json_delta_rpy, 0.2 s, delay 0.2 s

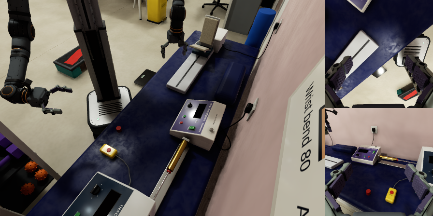R 576 -114 952, 34 94 -7, 94 -34 -5, 106. L 372 436 953, 0 0 -100, 0 -100 0, 106. Camera 1199 115 1561, -61 20 -77, 27 96 3

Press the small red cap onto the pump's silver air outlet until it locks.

{"right": {"position": {"x": -3.1, "y": -0.2, "z": 15.0}}, "left": {"position": {"x": 7.1, "y": -13.3, "z": 2.9}, "rotation": {"roll": -0.6, "pitch": -1.2, "yaw": -2.0}, "grip": 0.62}}
